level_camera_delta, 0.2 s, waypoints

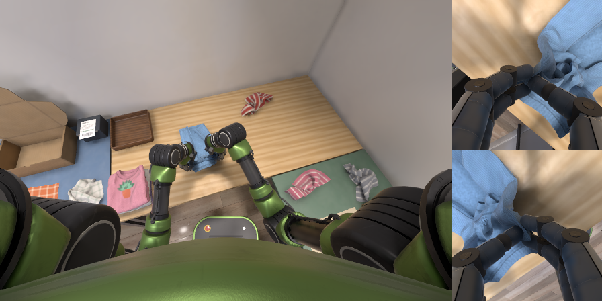R -42 719 338, 0 100 0, 92 0 -40, 0, tips 0 -11 144, 12 1 146, -12 1 146. L -161 719 295, 0 100 0, 46 0 89, 0, tips 0 10 143, 12 -1 146, -12 -1 146. Base. Head 0 63. Camera 829, 0 89 45, 100 0 0

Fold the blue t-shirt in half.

R490480530501499501500t500526484i500479488m500479488 L490490530500499500500t500476485i500521487m500519488 B500500500 E502500
